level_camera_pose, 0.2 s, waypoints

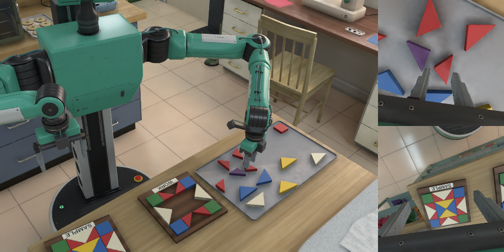R -334 811 856, 0 100 0, 86 0 50, 110. L 264 1026 1098, 0 100 -1, 59 1 81, 37. Base. Camera 1853, 2 62 79, 100 -4 0
R417703464500600500586500550110 L566757524500600499559501581037 B500500500

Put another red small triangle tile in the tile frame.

R416703464 L566757525500600500559500581037
